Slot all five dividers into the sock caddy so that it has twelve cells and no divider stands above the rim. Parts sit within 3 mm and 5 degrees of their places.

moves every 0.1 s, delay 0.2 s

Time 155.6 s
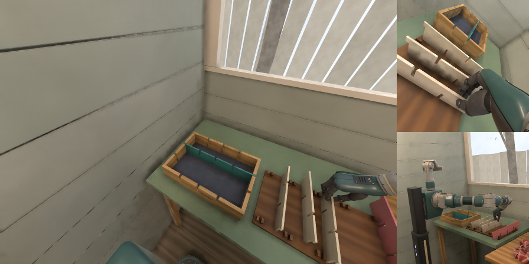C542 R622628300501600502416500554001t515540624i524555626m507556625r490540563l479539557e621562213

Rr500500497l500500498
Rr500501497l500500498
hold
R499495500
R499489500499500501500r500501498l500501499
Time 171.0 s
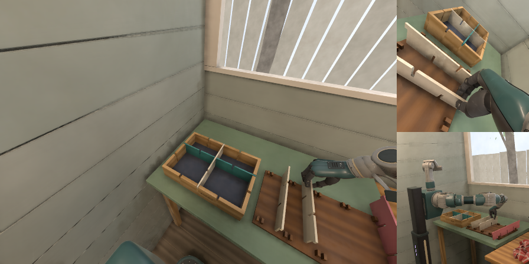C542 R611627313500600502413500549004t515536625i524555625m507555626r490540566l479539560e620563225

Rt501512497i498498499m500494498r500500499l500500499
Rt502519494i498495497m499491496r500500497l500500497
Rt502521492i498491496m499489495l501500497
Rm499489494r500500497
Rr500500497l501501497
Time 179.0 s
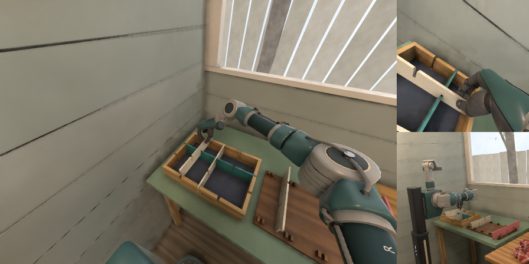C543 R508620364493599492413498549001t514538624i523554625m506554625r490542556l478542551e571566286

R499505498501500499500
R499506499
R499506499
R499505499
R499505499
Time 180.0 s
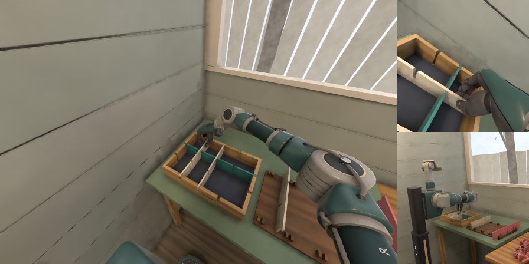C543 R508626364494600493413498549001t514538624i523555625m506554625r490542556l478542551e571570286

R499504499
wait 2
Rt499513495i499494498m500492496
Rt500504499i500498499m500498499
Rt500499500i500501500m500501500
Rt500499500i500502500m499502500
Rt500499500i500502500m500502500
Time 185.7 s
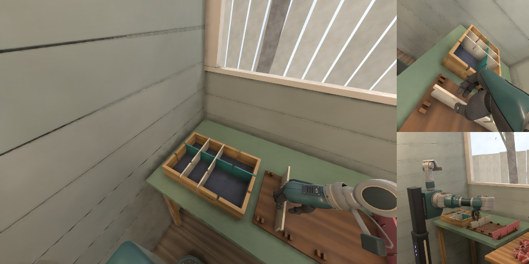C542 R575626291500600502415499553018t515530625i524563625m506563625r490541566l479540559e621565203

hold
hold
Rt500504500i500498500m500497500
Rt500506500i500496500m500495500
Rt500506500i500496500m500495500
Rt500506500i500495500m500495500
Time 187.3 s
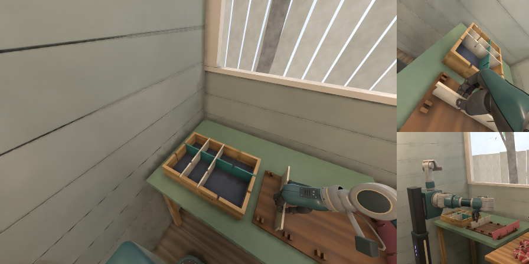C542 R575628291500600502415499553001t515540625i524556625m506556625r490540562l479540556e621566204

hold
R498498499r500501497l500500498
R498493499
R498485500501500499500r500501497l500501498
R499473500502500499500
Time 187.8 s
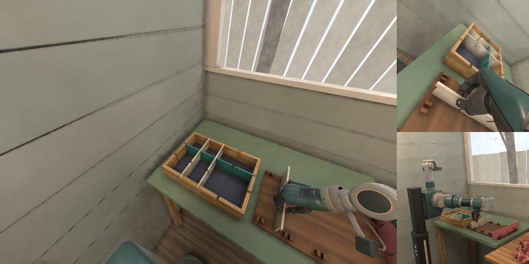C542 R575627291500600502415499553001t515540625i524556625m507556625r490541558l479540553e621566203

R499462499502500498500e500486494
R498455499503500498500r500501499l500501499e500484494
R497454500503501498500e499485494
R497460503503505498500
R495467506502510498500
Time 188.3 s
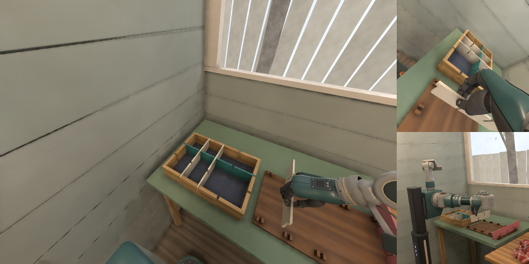C542 R575608291503600507416499554001t515540625i524556625m507556626r490542556l478542551e621560201

R493480509501515499500
R491492510500518500500
R492499511500519500500
R492500511500519499500
R492501510500520499500
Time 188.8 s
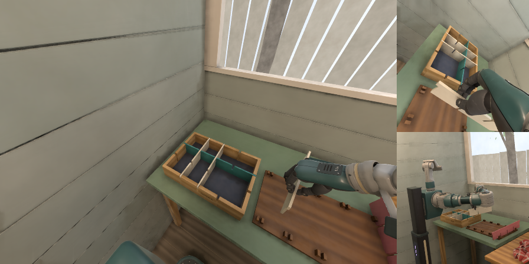C542 R572599295506600507432499574001t515540625i524556625m507556626r490542556l478542551e621556202

R492500510500520500500
R492500511501519500500e500492511
R492500511501519500500
R491500511500519499500
R491500510500520500500
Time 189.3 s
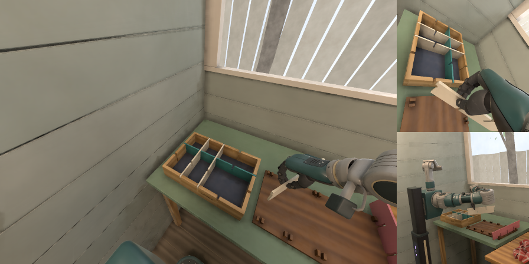C542 R569599301508600504462499592001t515540625i524556625m507556626r490542556l478542551e621553209

R492500511500520500500
R493500510500519500500
R492500511500519499500
R492500511501519499500
R492500511501519499500
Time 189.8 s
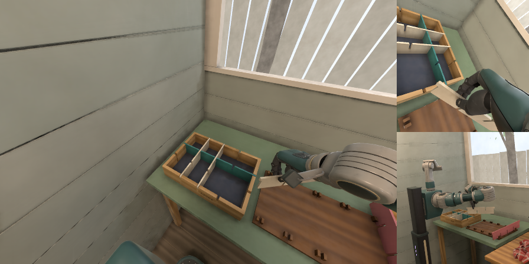C542 R565600306508600501496500600001t515540625i524556625m507556626r490542556l478542551e620550222

R492500510500520500500e492493529
R492500511500520500500e491492530
R492499511500519499500
R492499511500519499500
R492500510500519500500
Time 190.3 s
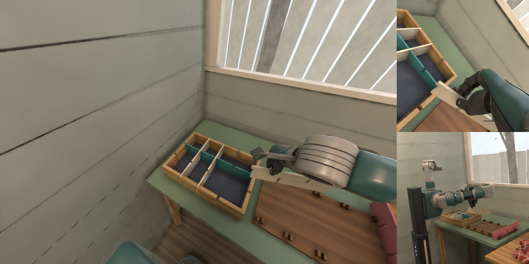C542 R562600312508600498530499595001t515540625i524556625m507556626r490542556l478542551e616547237

R493500511500519500500
R493500511500519499500
R492500511500519499500t503521492i498491497m498488494r500501499
R492500511500519499500e482495527
R493500511500519499500e482495525
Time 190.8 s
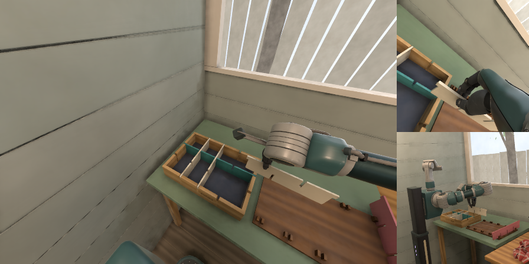C542 R559600318507600496561499579001t515540625i524556625m507556626r490542556l478542551e608546252

R493500511500519499500e480491524
R493500511500519499500e479486522
R493500511500519499500e477483521
R493500510499519500500e477483519
R493500510499519500500e476484518
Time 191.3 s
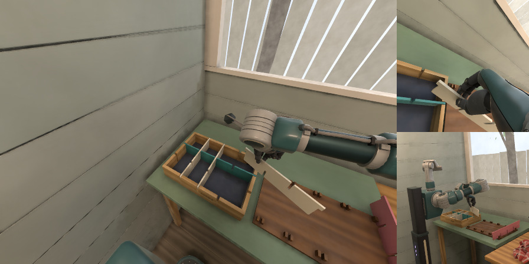C543 R555600323505600493584499554001t516540625i524556626m507556625r490543555l478542551e598540264

R493499511500519499500e476486517
R493500511500519499500e477493517
R493500511500520500500e477494516
R493500511500519500500e476493515
R493500511500519500500e474491514
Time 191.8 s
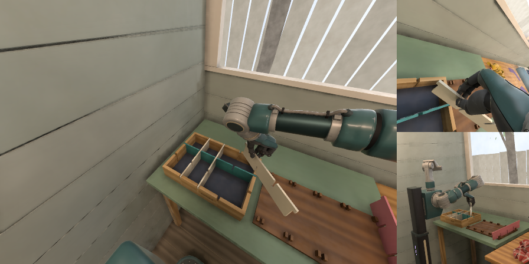C543 R552601329502600491598500522001t516540625i524556626m507556625r490543555l478542551e586534273

R492500510500519500500e474493514
R492499511500519500500e477500514
R493499511500519500500e483512515
R493501511500519500500e487522515
R493501511500519500500e487524514
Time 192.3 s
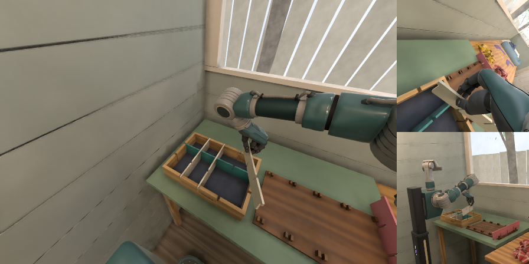C543 R549601335499600491599500487001t516540625i524556626m507556625r490543555l478542551e574533280

R493500510500519499500e484520513
R493501510500519500500e481511511
R493508509500517500500e480509510
R495515508500514500500e483514510
R497518504500509500500e490515507
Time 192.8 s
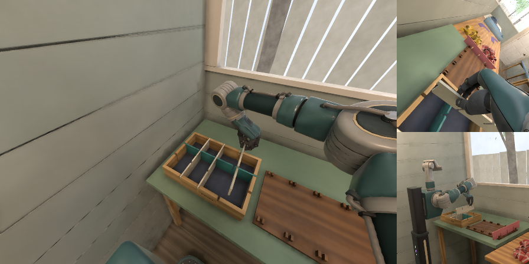C543 R546602340495600491589500455001t516540625i524556626m507556625r490543555l478542551e566541286

R499516501e497514504
R499509499e500510502
hold
hold
R499500499t501520492i498490496m499490495
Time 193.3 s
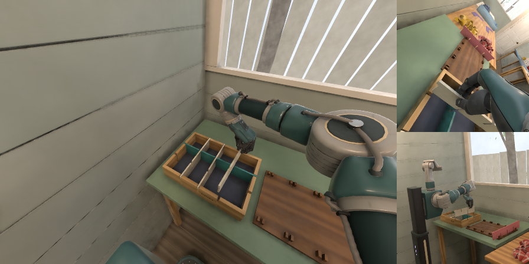C543 R545609342495599491585500447001t516540625i524556626m507555625r490543555l478542551e564547288

hold
hold
hold
R500500498
hold
hold
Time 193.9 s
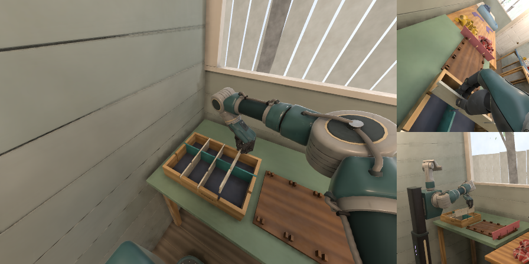C543 R545609342495599492585500448001t516540625i524556625m507556626r490543555l478542551e564547288

hold
R498501499
R496503498500499499500
R495504498500498498500
R495504497500498498500
R496504498
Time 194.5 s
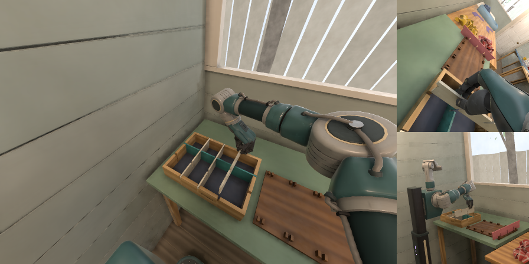C543 R544610341495600492586500448001t516540625i524556625m507556626r490543555l478542551e563547288

R498504498
R499504499e501509501
R500504499501500500500
R500504499
R500504498
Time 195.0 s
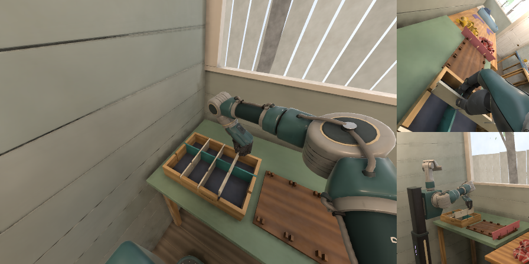C543 R543613341497600492586498450001t516540625i524556625m507556626r490543555l478542551e564550288

hold
hold
hold
R499500499499499500500
R499502500
R499504500498499501500
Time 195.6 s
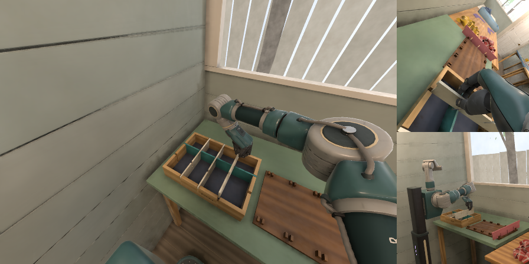C543 R544614341497600492586499450001t516540625i524556625m507556626r490543555l478542551e564551288

R500505500498500501500
R500505500498500501500
R500505500
R500504501499500501500
R500504501
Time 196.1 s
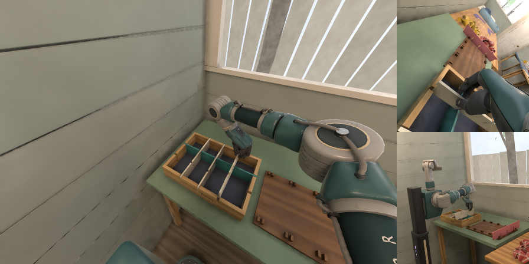C543 R544617341496599489587498451001t516540625i524556625m507556626r490543555l478542551e563553289

R500504501500500500500
R500505500e500508500
R500506499501500499500e502509499
R500506498
R499505499502500499500
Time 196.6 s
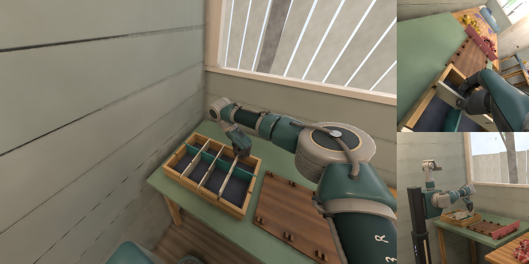C543 R544619342495599489587498451001t515540625i524556625m507556626r490543555l478542551e563555289

R499505498502500499500
R499506498502500499500e502507500
R499506499e503511501
R499506499e501511500
R499505499
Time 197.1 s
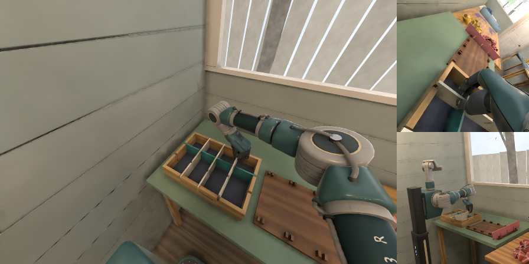C543 R544623341497600491587498450001t515540625i524556625m507556626r490543555l478542551e564559289

R499505499
R499505500
R499506500
R499506499
R500506499501500499500
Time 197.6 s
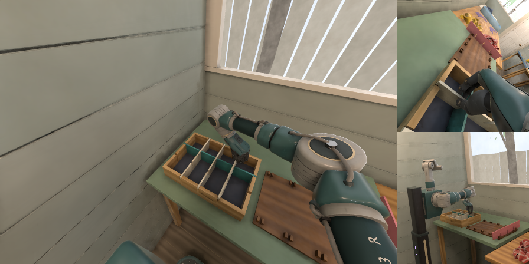C543 R544626341497600492587498450001t515540625i524556625m507556626r490543555l478542551e564562289

R500506499e500508500
R499505499e500512500
R499504499e500508499
hold
hold
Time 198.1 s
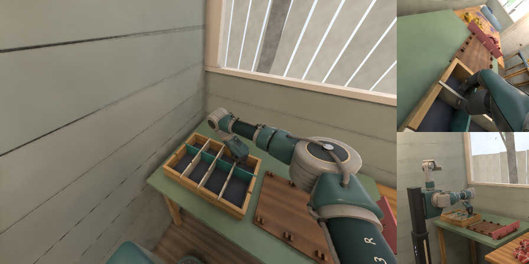C543 R544628341498600492587498450001t515540625i524556625m507556626r490543555l478542551e564564289

hold
Rt501514495i498493498m499493497
Rt500504499i500498499m500498499
Rt500499500i500501500m500501500
Rt500499500i500501500m500501500
Rt500499500i500502500m500502500
Rt500498500i500502500m500502500
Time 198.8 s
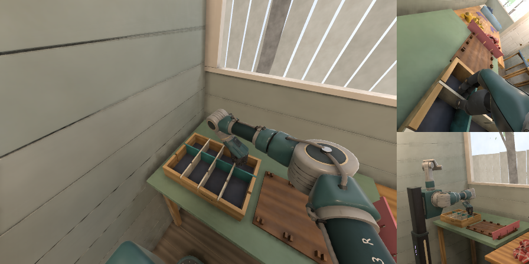C543 R544630341498600492587498450004t515538625i524557626m506557626r490543555l478542551e564566289

Rt500493500i500506500m500506500r500499502l500499501
Rt500492499i500506500r500498504l501498503
Rt500494499i500503500r500498507l501497504
Rl501499505
R500498500
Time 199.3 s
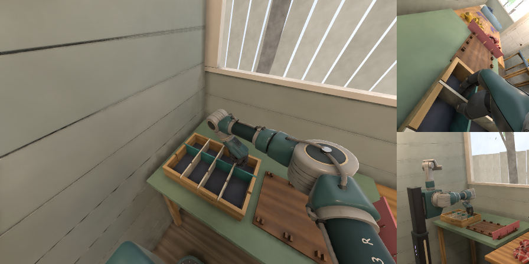C543 R544630341498600492587498450018t515531624i524564626m506563626r490541560l479539554e564566289

R500493500m500500499r500500502l500500502
R500484499r500500502l500500502e500487501
R501470498500499500500r500500502
R504461496500497500500r500500502l500500502e505461497
R512468491500490500500t500501500e517468492
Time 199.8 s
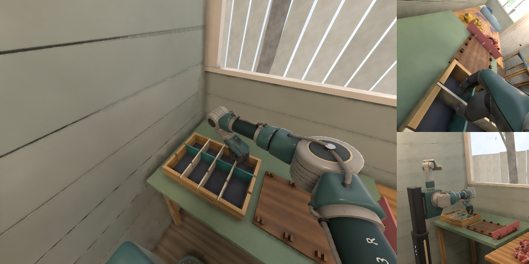C543 R544623341498600492587498451019t515530624i524563626m506563625r490541565l479539558e565560289

R519481487500484500500e530485486
R523493484500481500500
R524498484501481500500
R524500484501481500500
R523499485501481500500
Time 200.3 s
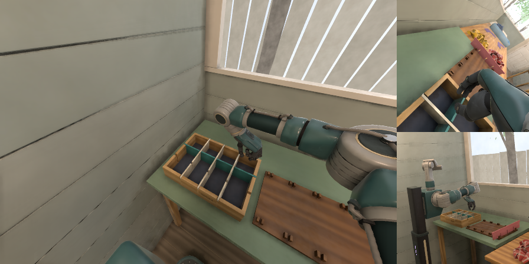C543 R553614335500600493597498476018t515531624i524563626m506563625r490541566l478539560e579550282

R523499485501480500500
R523500485500480500500
R523500484500481500500
R523499485501481501500
R523499485501481501500e528492467
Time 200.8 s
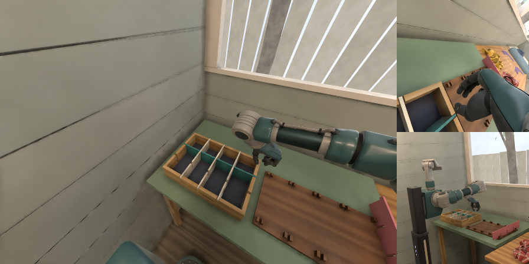C543 R566614328502600495599498511018t515531624i524563626m506563625r490541566l478539560e595547269

R523499485501481500500e525491466
R522499485501481500500
R522499485500481501500
R523499485500481501500
R523500485501480501500
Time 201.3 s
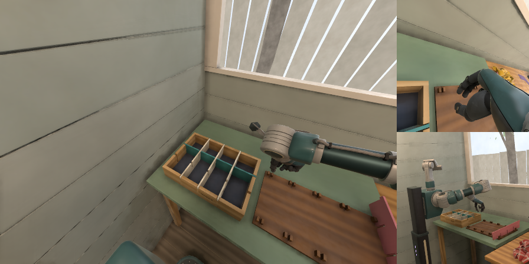C542 R579613320502600498590499544018t515531624i524563626m506563625r490541566l478539560e608543251

R522500485501480501500
R523499485501481501500
R523499485501481501500e514504452
R523499485501481501500
R522499485501481501500
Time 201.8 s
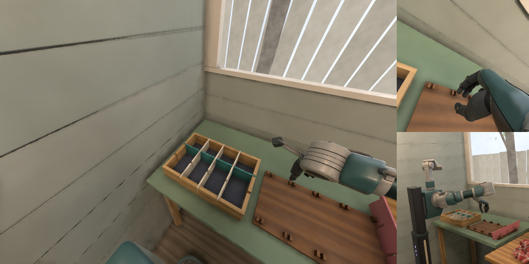C542 R592614313501600500569499573018t515531624i524563626m506563625r490541566l478539560e618545227

R523499485500481501500
R523499486500480501500
R523499486501480500500
R523500486501481500500
R522500485500481500500
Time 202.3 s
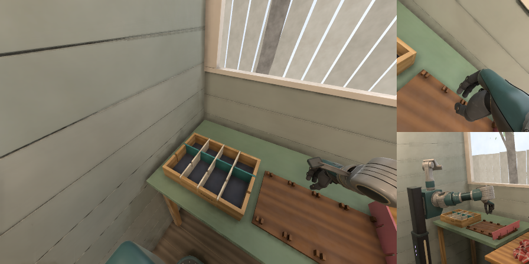C542 R604613306500600501539499592018t515531624i524563626m506563625r490541566l478539560e620550205

R523500485500480500500
R523499485500480499500
R523499486500480499500
R522499486500480500500
R523500486500480500500
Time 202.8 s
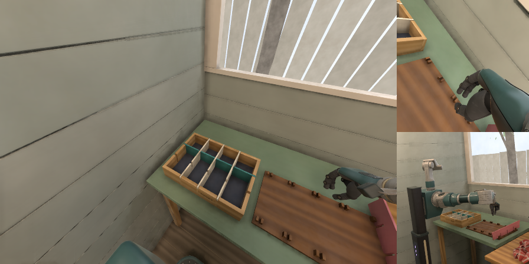C542 R617614298501600501506499600018t515531624i524563626m506563625r490541566l478539560e619553193

R523500485500480500500
R523499485500480500500
R522499485500480499500e500500501
R522499486500480499500
R523499486500480500500
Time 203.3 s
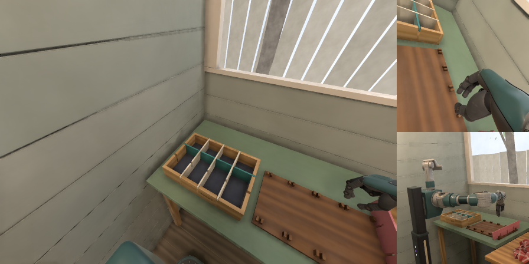C542 R629614291500600501471499596018t515531624i524563626m506563625r490541566l478539560e619555190

R523500485500480500500
R523500485500480499500
R523499486500480499500
R523499486500481500500
R523499486500481500500
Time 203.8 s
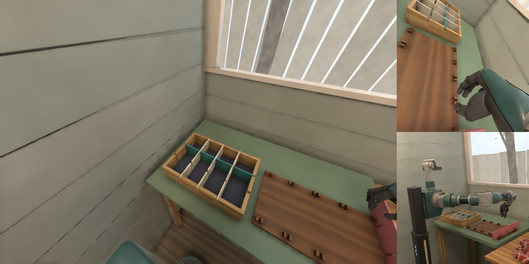C542 R642614283501600501439499579018t515531624i524563626m506563625r490541566l478539560e620556195

R522500485500481500500
R521505486500482499500e503500528
R518511488499484499500
R510514493499490499500
R502514497500496500500
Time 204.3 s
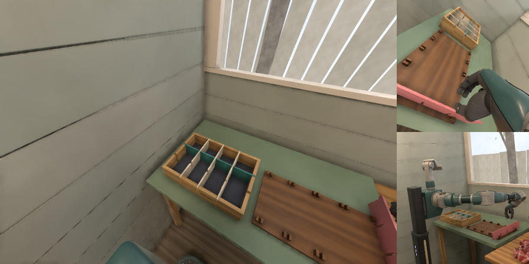C542 R654616276500600502417499556018t515531624i524563626m506563625r490541566l478539560e621557207

R499507499
hold
hold
hold
hold
hold
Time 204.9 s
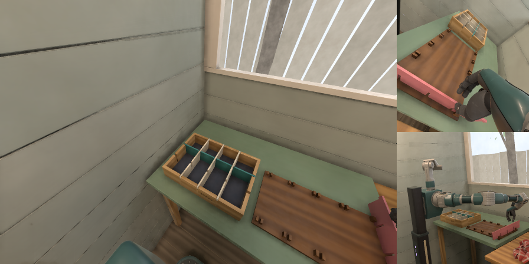C542 R655620276500600502415499553018t515531624i524563626m506563625r490541566l478539560e621559209

R497499499
hold
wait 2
R498504500
R498510500
R498515500
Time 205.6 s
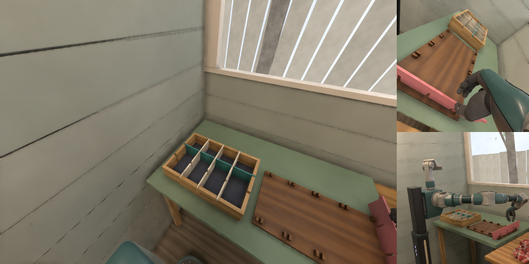C542 R655620276500600502415499553018t515531624i524563626m506563625r490541566l478539560e621559209

R498516499
R498514499500500499500
R498511499
R498506500
hold
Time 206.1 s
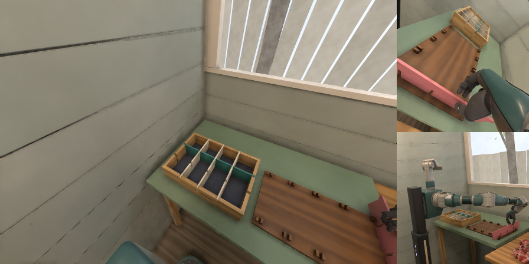C542 R655628276501600502415500553018t515531624i524563626m506563625r490541566l478539560e621562210

hold
Rt500502500i500497500m500498500
Rt500504500i500494500m500496500
Rt500504500m500496500
Rt500504500i500494499m500496500
Rt500504500i500494500m500496500
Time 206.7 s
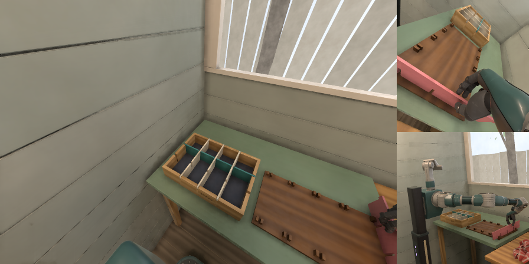C542 R655629276501600502415500553012t515533624i524559626m506561625r490541566l478539560e621562210

Rt500504500m500496500
Rt499500500i499500500m500495500
Rt500499500m500495500
Rt500501499i499499499m499500500
Rt501510497i499494498m500498498r500500499l501500499
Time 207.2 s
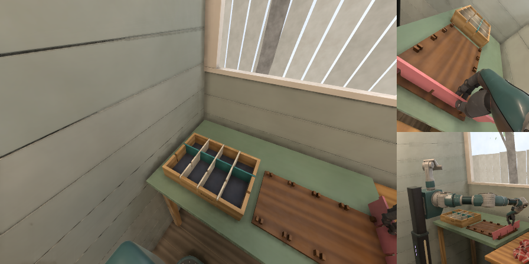C542 R655629276501600502415500553004t515535625i524555626m506555625r490541566l478539560e621562210

Rt502518494i499490497m500495497r500500497l501500497
Rt502521492i498489496m500492495
Ri497489496m499492496r500500497l501500497
Rr500500497l501500498
Rt502519493l500500498
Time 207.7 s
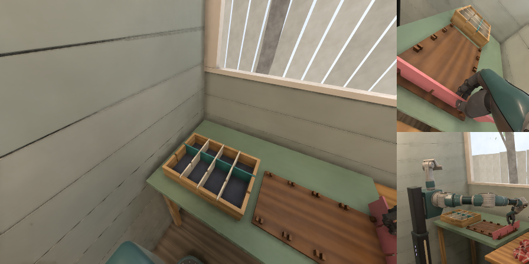C542 R655629276501600502415500553001t515538624i524553625m507554624r490541563l479539557e621562210

Rr500500497l500500498
hold
R498498500r499501497l500501498
R498493500499500500500
R499485500498500501500
R499473500498500501500i498488495r500501498l500501499
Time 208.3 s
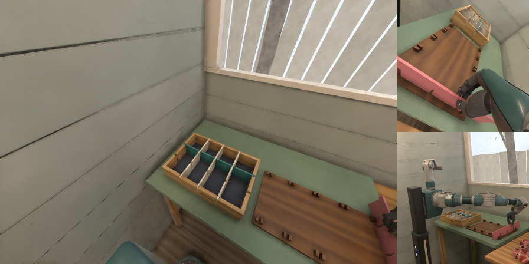C542 R654629276501600502415500553001t515538624i523554626m506554625r490541558l479540553e621562210

R499462500497500502500e499487507
R499455500496500502500e499482511
R497453501496500502500
R490456504496503502500
R480461507496506502500
